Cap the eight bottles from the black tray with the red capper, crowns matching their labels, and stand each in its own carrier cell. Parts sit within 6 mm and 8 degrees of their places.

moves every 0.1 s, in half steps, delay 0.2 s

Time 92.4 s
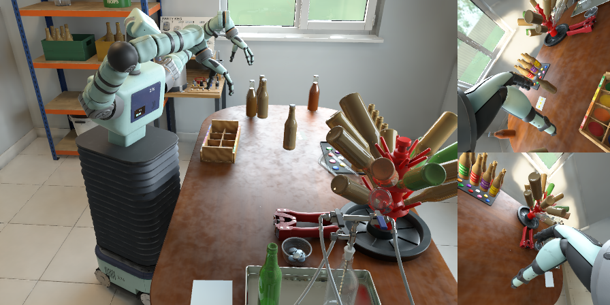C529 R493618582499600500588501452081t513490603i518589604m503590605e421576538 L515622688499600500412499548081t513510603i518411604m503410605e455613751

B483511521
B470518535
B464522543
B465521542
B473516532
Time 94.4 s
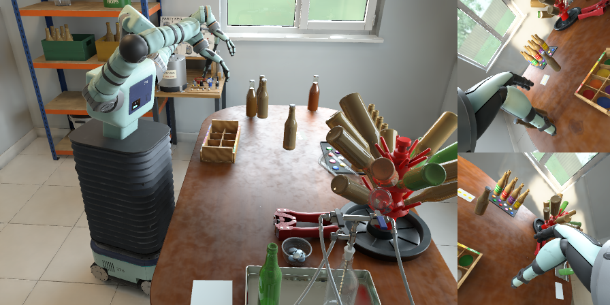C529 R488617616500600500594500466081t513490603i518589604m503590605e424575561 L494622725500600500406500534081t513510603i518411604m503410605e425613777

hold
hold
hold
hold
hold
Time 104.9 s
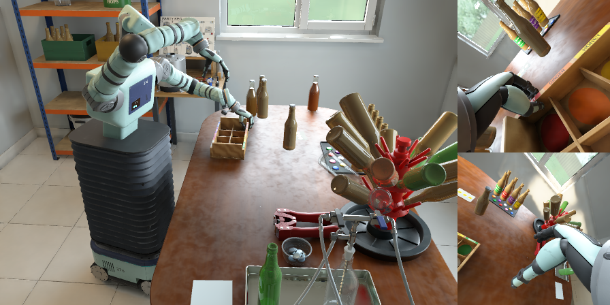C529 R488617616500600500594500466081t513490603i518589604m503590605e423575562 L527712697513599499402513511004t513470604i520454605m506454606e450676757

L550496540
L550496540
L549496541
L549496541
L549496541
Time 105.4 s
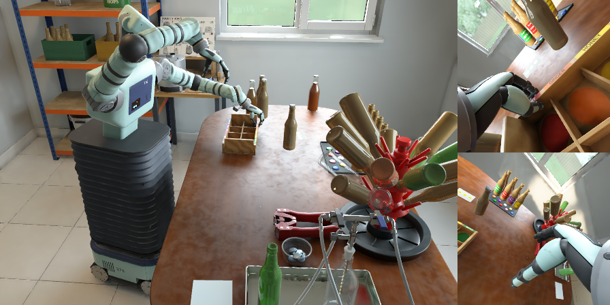C529 R488617616500600500594500466081t513490603i518589604m503590605e423575562 L541712708513599499402513511004t514470604i520454605m506454606e454671758

L550496540
L549496538
L546496536
L539496531
L529494525
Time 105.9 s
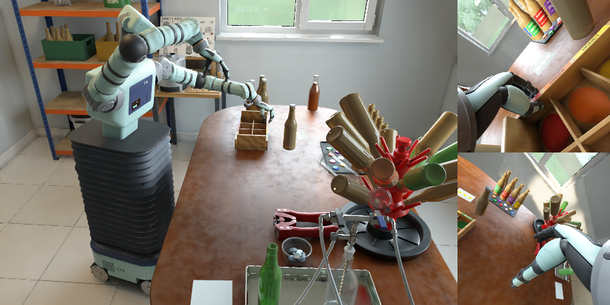C529 R488617616500600500594500466081t513490603i518589604m503590605e423575562 L555712719513599499402513511004t514471604i520454605m506454606e459668756

L518494516
L509494507
hold
Lt502471485
hold
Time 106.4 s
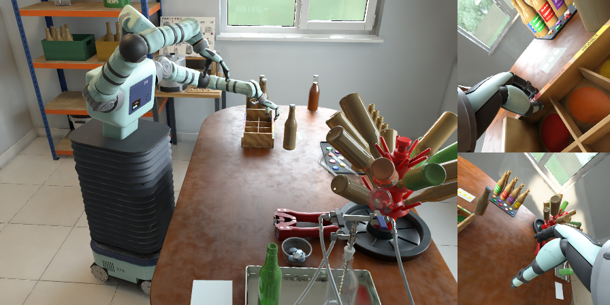C529 R488617616500600500594500466081t513490603i518589604m503590605e423575562 L561712724513599499402513511004t514470604i520454605m506454606e463666754

hold
hold
hold
L495494496
hold
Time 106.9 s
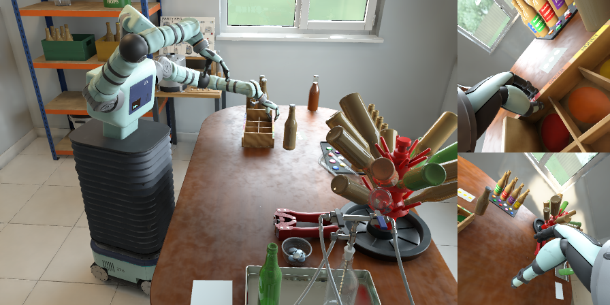C529 R488617616499600500594500466081t513490603i518589604m503590605e423575562 L561712724513599499402513511004t513470604i520454605m506454606e463666754

hold
hold
Lt501485494i499507497m499508496
L498492499t499500500i500501500m500501500
Lt500501500i500499500m500499500
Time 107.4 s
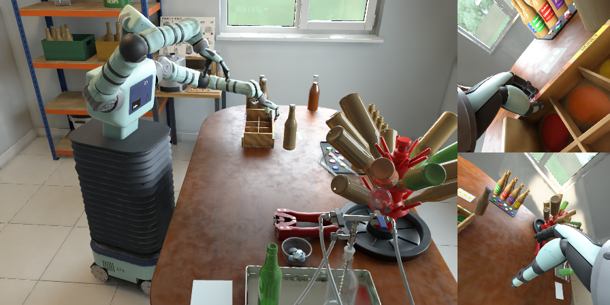C529 R488617616500600500594500466081t513490603i518589604m503590605e423575561 L561712723513599499402513511004t513470604i520453605m506454606e463666754

Lt500501500i499498500m500498500
L496494499t500501499i500498499m500498499
Lt500502500i500497500m500497500
Lt500507500i500492500m500491499
Lt500512500i500487500m500486499
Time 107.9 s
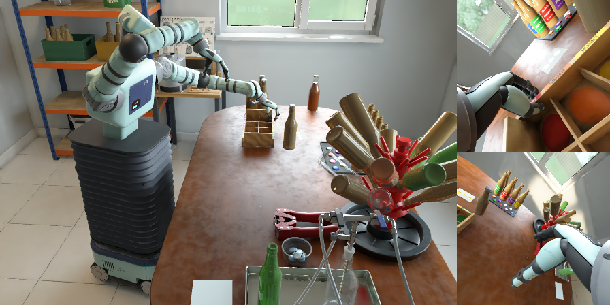C529 R488617616500600500594500466081t513490603i518589604m503590605e423575561 L561711723514599499402514511010t513473604i520451605m506451606e463666754

Lt500510500i500488500
Lm499493500
hold
hold
hold
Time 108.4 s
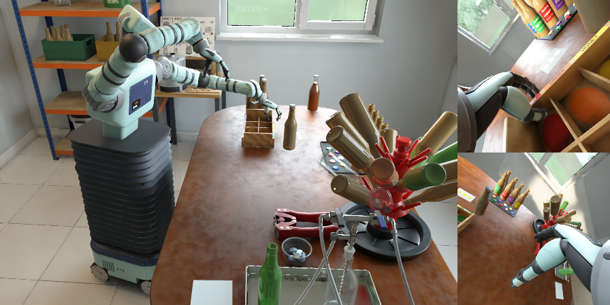C529 R488617616500600500594500466081t513490603i518589604m503590605e423575562 L561711723514599499402514511035t513485604i520437605m506437605e463666754

hold
hold
hold
hold
hold
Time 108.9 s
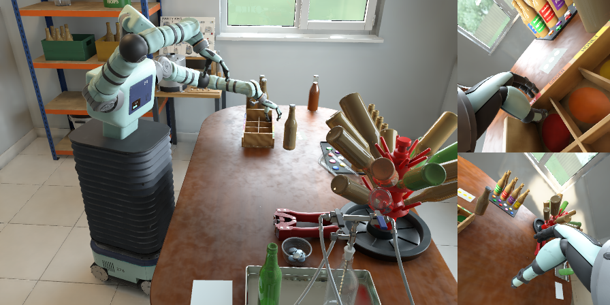C529 R488617616500600500594500466081t513490603i518589604m503590605e423575562 L561711723514599499402514511036t513485604i520436605m505437605e463666754

L497496500
hold
hold
L498496499
hold
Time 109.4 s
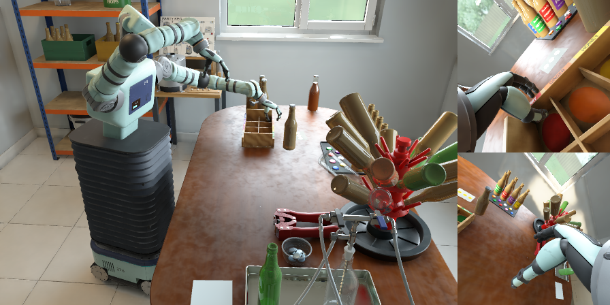C529 R488617616500600500594500466081t513490603i518589604m503590605e423575562 L561711724514599499402514511036t513485604i520436605m505437605e463666754

L498492499
L497480500
L496462499500502500500
L491440493500504500500
L482426484500506500500
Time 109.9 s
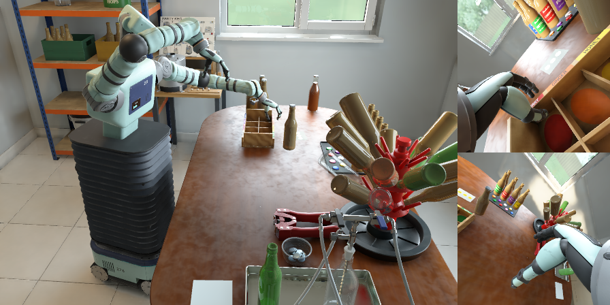C529 R488617616499600500594500466081t513490603i518589604m503590605e423575562 L561709724513599499402513511037t513485604i520436605m505437605e464665754

L463426463500512503500
L445430447502518504500
L437436438502520504500
L434442435501520506500
L432444434501520506500
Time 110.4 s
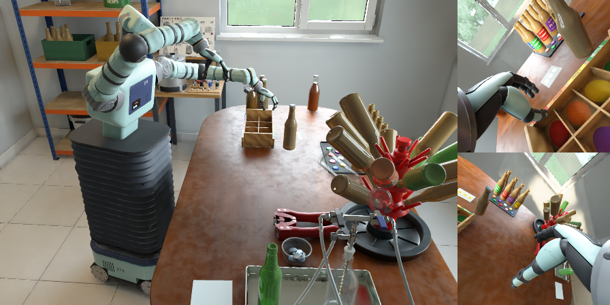C529 R488617616499600500594500466081t513490603i518589604m503590605e423575562 L552691715512599499403512522037t513485604i520436605m505437605e462657760

L434444432501520506500
L432444431501520506500
L432444431501520506500
L434444432501522506500
L434444432499522507500
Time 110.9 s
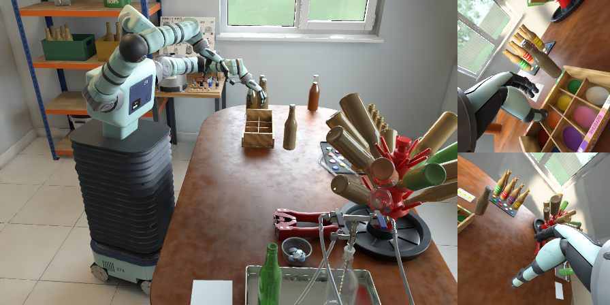C529 R488617616499600500594500466081t513490603i518589604m503590605e423575562 L534676697508600499409508540037t513485604i520436605m505437605e462647763

L432444434499520507500
L432444434502520507500
L437444435502520504500
L443446440501518506500
L456458455499514504500
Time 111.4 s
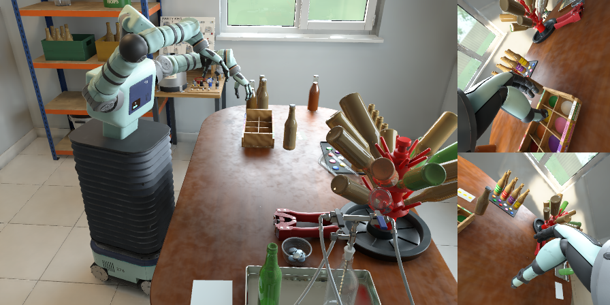C529 R488617616499600500594500466081t513490603i518589604m503590605e423575562 L516662679503600500418502557037t513485604i520436605m505437605e467638760

L469472471499508502500
L484484485499504502500
L494492495
hold
hold
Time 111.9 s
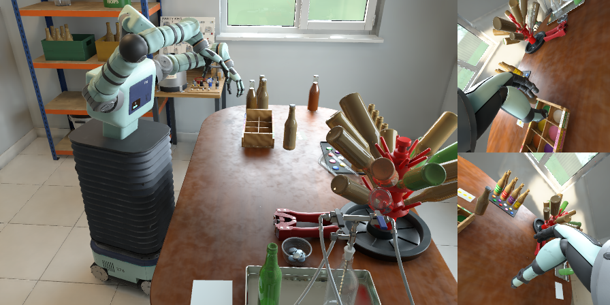C529 R488617616500600500594500466081t513490603i518589604m503590605e423575562 L508655671500600500423501564037t513485604i520436605m505437605e473633754

hold
B502500494
B505499483
B509497472
B512496461
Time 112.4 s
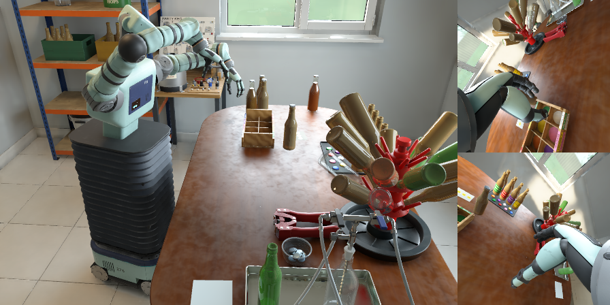C529 R488617615500600500594500465081t513490603i518589604m503590605e423575561 L509654669500600499424501565037t513485604i520436605m505437605e474633754

B515495451
B518495442
B521494434
B522493429
B523492426
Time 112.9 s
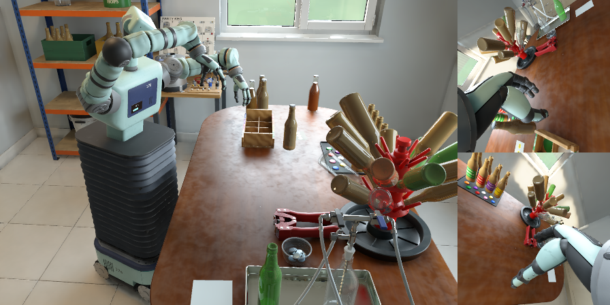C529 R486617590500600500586500449081t513490603i518589604m503590605e413575550 L516655639500600499437501577037t513485604i520436605m505437605e494634732

B524492423
B524492423
B524492425
B522493430
B520493435
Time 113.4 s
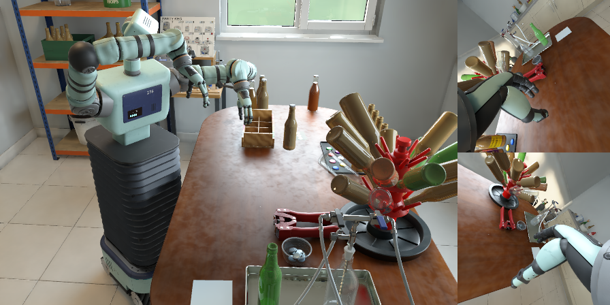C529 R473617552500600500568501426081t513490603i518589604m503590605e392575535 L516655591500600499461500592037t513485604i520436605m505437605e522633687

B518494442
B516495451
B512497461
B509498472
L499496504500500500500 B505499483
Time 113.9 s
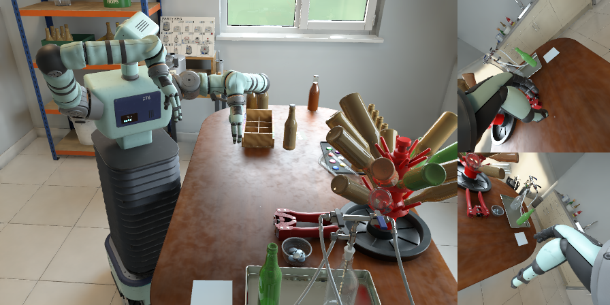C529 R456617526500600500550500413081t513490603i518589604m503590605e372575528 L507655555500600500483500599037t513485604i520436605m505437605e534633645

hold
hold
hold
hold
L497498498
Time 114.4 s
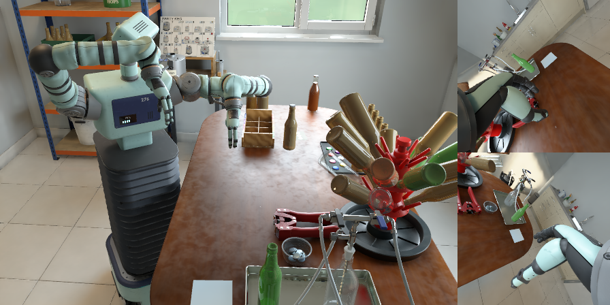C529 R452617523500600500546500411081t513490603i518589604m503590605e368575527 L504654549500600500487500599037t513485604i520436605m505437605e535633634

hold
hold
hold
hold
Lt500501500i500498500m500499500
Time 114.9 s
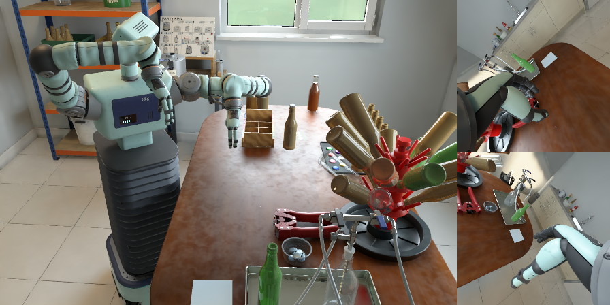C529 R452617522500600500546500411081t513490603i518589604m503590605e368575527 L504655549500600500487500599037t513485604i520436605m505437605e535633634

Lt500507501i500491502m500494501
Lt500516501i499482501m499485501
Lt500522499i498482499m499479500
Lt500518498i498485497m498481499
Lm499488499
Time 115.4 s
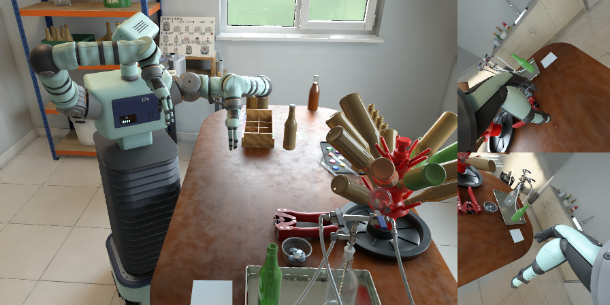C529 R452617522500600500546500411081t513490603i518589604m503590605e368575527 L504655549500600500487500599060t513496606i520423607m505426606e535633634

hold
hold
L509504507500496500500t500499500i500501501m500501500
L525512517500490500500t500497501i500507502
L545522530500482500500t500485503i499516502m500507500
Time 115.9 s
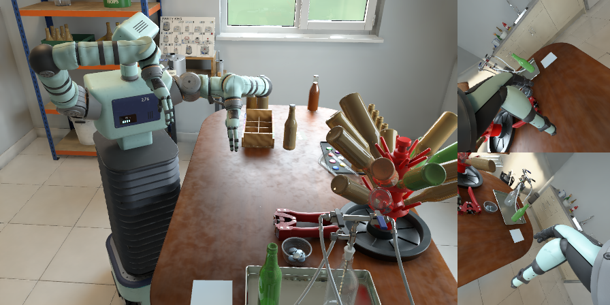C529 R452617522500600500546500411081t513490603i518589604m503590605e368575527 L504655549500600500487500599081t513510603i518411604m504411605e535633634

L562532541500476500500t500492501i500506500m500504500
L572538547500472500500t500490500i500506499m500508500
L578540549501470498500t500493499i500503499m500511500e484476569
L578540549501468498500t500492499i500509500m500512500e481472559
L580542550501468498500t500491499i500512500m500512500e479464552
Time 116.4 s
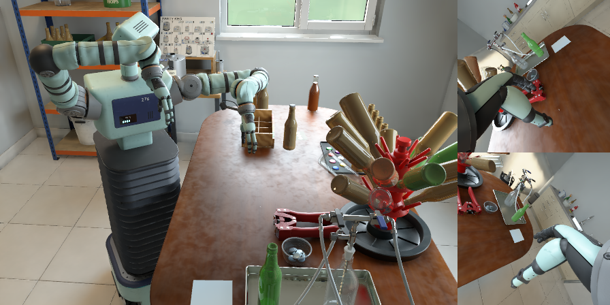C529 R452617523500600500546500411081t513490603i518589604m503590605e368575527 L521664559499600500467500594064t513497605i518424605m504419605e533629650

L580542550501470498500t500490500i500512500m500512500e482482542
L579542552501470498500t500489500i500512500m500512500e489518537
L579544552501468498500t500490500i500505500m500512500
L580544553501468498500t500495500i500505500m500506500
L579544555501468498500t500497500i500503500m500504500
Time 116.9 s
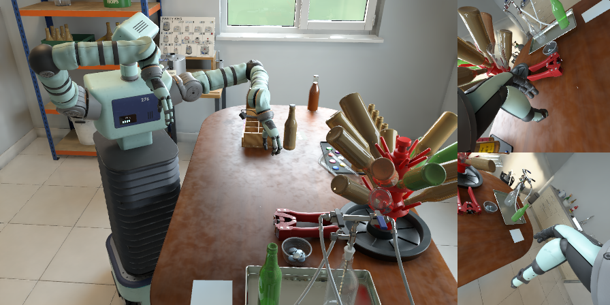C529 R452617522500600500546500411081t513490603i518589604m503590605e368575527 L543676571499600500441500581031t513483605i518440605m504438606e529625664

L579542552501468498500m500502499
L579542552501468498500t500491498i500506499m500505499
L577542551501468498500t500498500i500501500m500501500
L579544552500468500500t500497499i500503499m500501500
L580544550500468500500t500502500i500498500m500498500
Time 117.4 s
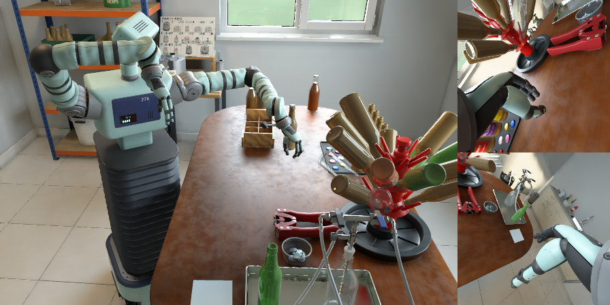C529 R452617523500600500546500411081t513490603i518589604m503590605e368575527 L567688585500600500420500560017t513475604i518446605m504446605e527634670

L580544550501468498500t500502500
L577544551501468498500t500502501
L576544549501470498500
L577544548501470498500
L574542545501470498500
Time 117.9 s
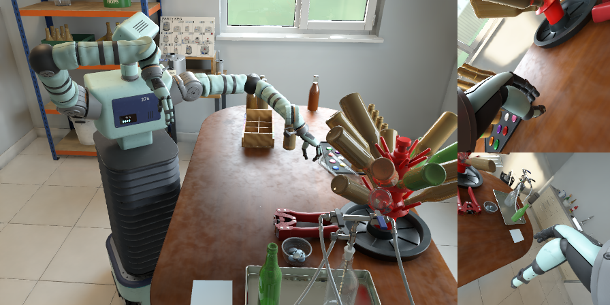C529 R452617523500600500546500411081t513490603i518589604m503590605e368575527 L589701599499600500406500533020t513477604i518445605m504444605e527642669

L565538541501472498500
L548528530501480498500
L531518519501488498500
L512508507500494500500
hold
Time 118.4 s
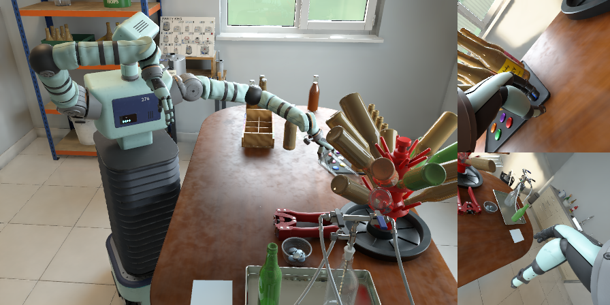C529 R452617523500600500546500411081t513490603i518589604m503590605e367575527 L608711610500600500401500510020t513477605i518445605m504444605e528652661

hold
hold
hold
R497498500
hold
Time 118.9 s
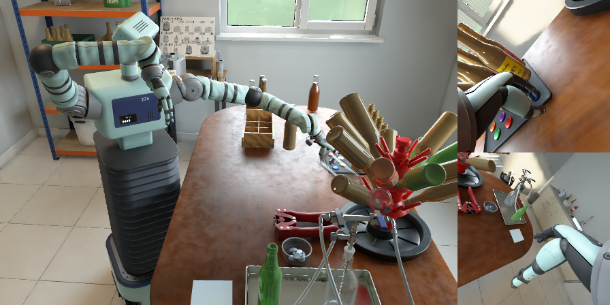C529 R452617523500600500546500411081t513490603i518589604m503590605e367575527 L609712610500600500400500509020t513477605i518445605m504444605e529654659

L498496499
hold
hold
hold
hold
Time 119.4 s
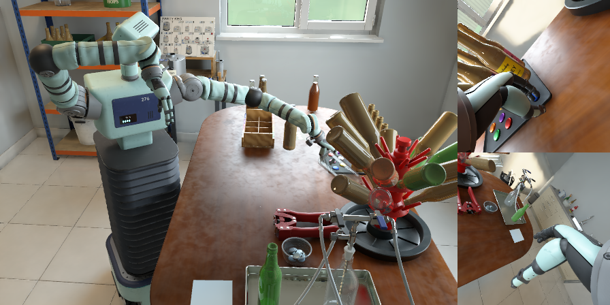C529 R452617522500600500546500411081t513490603i518589604m503590605e367575527 L609712610500600500400500509020t513477605i518445605m504444605e529654659

hold
hold
L504504498498498499500t500498499i500499500
L511512496498496499500t500493499i500502500m500501500
L512518494t500498500i500501500
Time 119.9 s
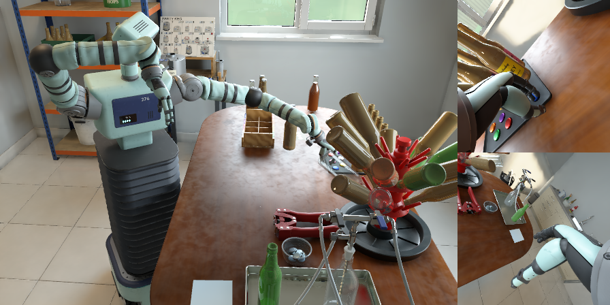C529 R452617522500600500546500411081t513490603i518589604m503590605e367575527 L609712610500600500400500509020t513477605i518445605m504444605e529654659

L508520496t500497500i500502500
L504518498t501488496i500508498m500505499
L498514499t500499500i500499500m499500500
L496506502t500494498i500504499m500502499
Lt499507502i500498501m500500501
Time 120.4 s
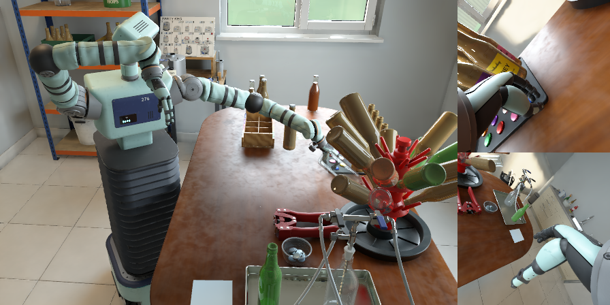C529 R452617522500600500546500411081t513490603i518589604m503590605e367575527 L612718608500600499400500507007t513467603i518450604m504447604e529658653

Lt499508502
L497498500t499509502
Lt500503501
L497496500
L497498500
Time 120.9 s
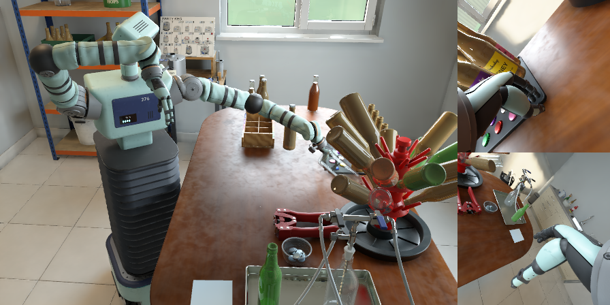C529 R452617522500600500546500411081t513490603i518589604m503590605e367575527 L612719608500600500400500507015t512475605i518448605m503447605e529659653

Lt500499500
L496500502
hold
hold
Lt500496500i500502500m500503500
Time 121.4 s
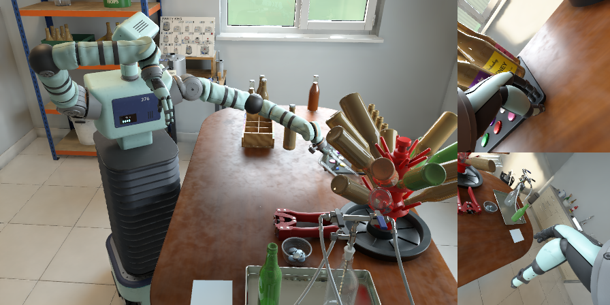C529 R452617522500600500546500411081t513490603i518589604m503590605e367575527 L612719608500600499400500507015t512474605i518448605m503447605e529660652

Lt500494500i500504500m500505500
Lt500494500m500505500
Lt500494500i500505500m500505500
Lt500499499i500505500m500505500
Li500505500m500505500
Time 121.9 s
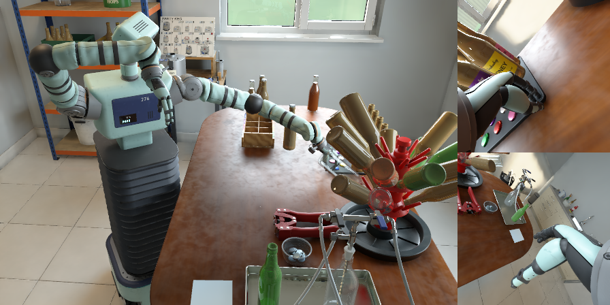C529 R452617522500600500546500411081t513490603i518589604m503590605e368575527 L612719608500600499400500507006t512470605i518451605m503452605e529660652

L499500502i500505500m500504500
L499502502t501491498i500503499m500501499
L496502502t502479492i499509495m500503497
Lt504469485i499514491m501507495
Lt504469483i499515491m501508495
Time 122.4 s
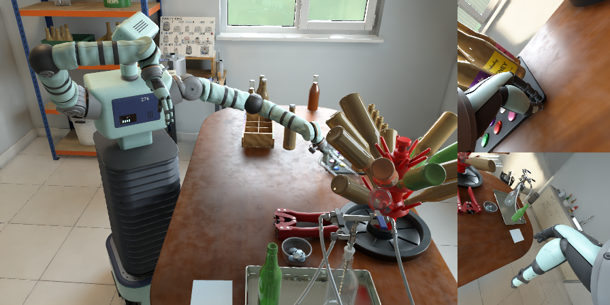C529 R452617522500600500546500411081t513490603i518589604m503590605e368575527 L612719608500600499400500507000t513469605i518457605m503457605e529660652

Lt504470484
L499498502
Li500514493m499508496
hold
L497498500
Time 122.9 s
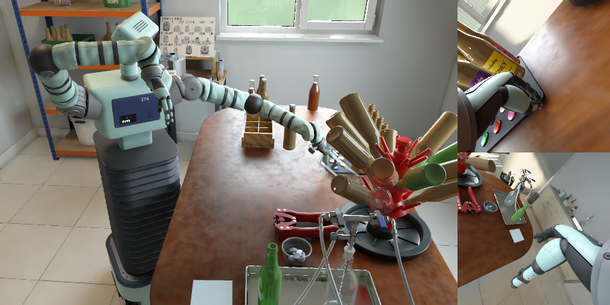C529 R452617522500600500546500411081t513490603i518589604m503590605e368575527 L612720608500600499400500507000t513467604i517457604m505457604e529660652

L497498498500498500500
L495500493
L492500491500498500500
L491500488500498500500
L490500487500498500500
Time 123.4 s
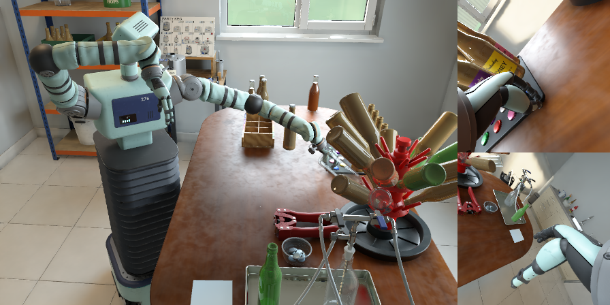C529 R452617523500600500546500411081t513490603i518589604m503590605e368575527 L612720608500600500400500506000t512466604i517457604m502456604e529660652

L490500484
L486500482499498502500t506473485i499517491m502511494
L486500479
L486500482497498500500
L487500484
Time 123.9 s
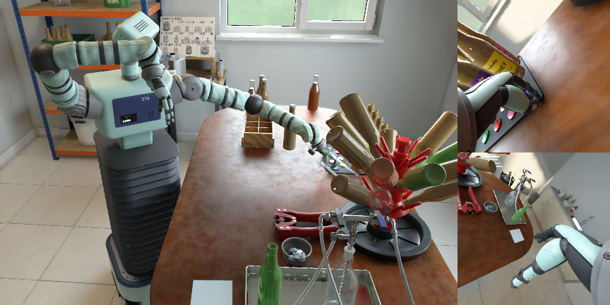C529 R452617523500600500546500411081t513490603i518589604m503590605e368575527 L611720606500600500400500504000t510465603i518455605m501455604e529660651

L486500486500498500500
L485500483
hold
hold
hold
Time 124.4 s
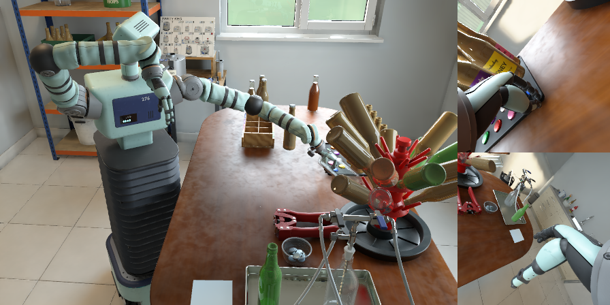C529 R452617523500600500546500411081t513490603i518589604m503590605e367575527 L610720604501600500400501502000t511465603i518455605m501455604e529661651

hold
L489500491499500502500t506474486m504513494
L484500485
L480500477499498502500
L477500471t506473485m504510495
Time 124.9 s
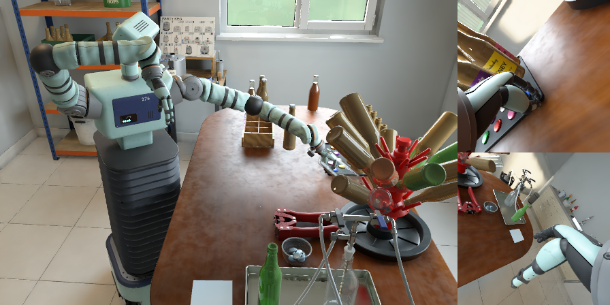C529 R452617523500600500546500411081t513490603i518589604m503590605e367575527 L609720603501600500400501502000t510464603i518455605m501455605e529661651

L472500468499496502500
L466500463499496502500
L461500459499498502500
L458500457499498502500
L456500455
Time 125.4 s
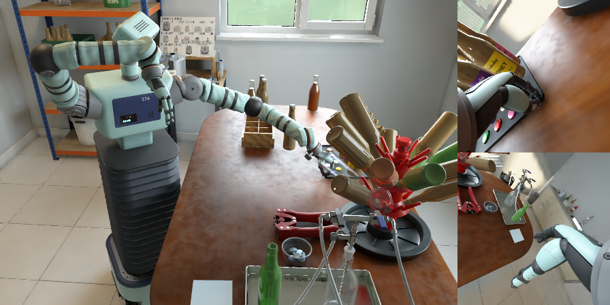C529 R452617523500600500546500411081t513490603i518589604m503590605e367575527 L604720597501600500400501498000t511464603i519455605m506454605e528662649

L454500458499500502500m498512494
L453500460
L450500463
L449500465499502502500t508474486m503510496
L448500466499504502500
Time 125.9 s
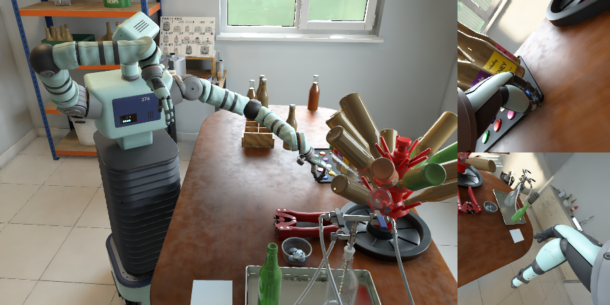C529 R452617523500600500546500411081t513490603i518589604m503590605e367575527 L594719587501600501400501497000t510464603i519455605m500454605e528665648

L446500468499504502500
L444500471499504502500
L443502473499506502500t506475486m502512494
L443502473498506503500
L442502477498506503500
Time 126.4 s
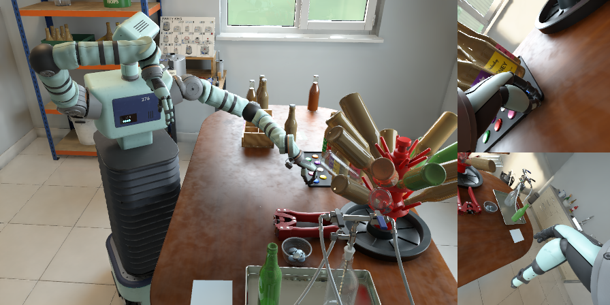C529 R452617523500600500546500411081t513490603i518589604m503590605e367575527 L582719581502600501400502500000t511462603i519453605m502453606e526667648

L440502479499508502500
L442502480500508503500
L441502481500508503500t507477487i497521489
L438500485499508502500
L438500485498508503500
